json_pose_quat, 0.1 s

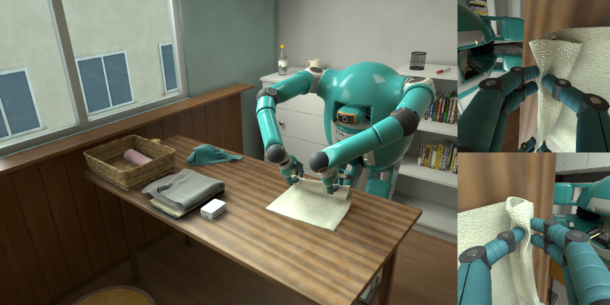R 414 -94 828, -72 -4 -70, -69 -3 72, 5, tips 0 -20 145, 12 2 146, -12 2 146. L 409 83 846, -74 -5 -68, 67 4 -74, 4, tips 0 20 145, 12 -1 145, -12 0 147. Base. Camera 1610 655 1557, -66 -63 -40, -67 74 -6
{"right": {"position": [0.414, -0.094, 0.828], "rotation": [0.284, 0.668, -0.634, -0.267], "gripper": 0.005, "thumb": [0.000, -0.020, 0.145], "index": [0.012, 0.002, 0.146], "middle": [-0.012, 0.002, 0.146]}, "left": {"position": [0.409, 0.083, 0.846], "rotation": [0.276, -0.626, -0.668, 0.293], "gripper": 0.004, "thumb": [0.000, 0.020, 0.145], "index": [0.012, -0.001, 0.145], "middle": [-0.012, 0.000, 0.147]}, "base": [0.000, 0.000, 0.000]}

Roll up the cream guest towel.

{"right": {"position": [0.415, -0.093, 0.834], "rotation": [0.293, 0.664, -0.631, -0.274], "gripper": 0.000, "thumb": [0.000, -0.010, 0.142], "index": [0.012, -0.006, 0.143], "middle": [-0.012, -0.005, 0.142]}, "left": {"position": [0.412, 0.083, 0.857], "rotation": [0.284, -0.622, -0.663, 0.304], "gripper": 0.000, "thumb": [0.000, 0.012, 0.142], "index": [0.012, 0.005, 0.143], "middle": [-0.012, 0.008, 0.142]}}
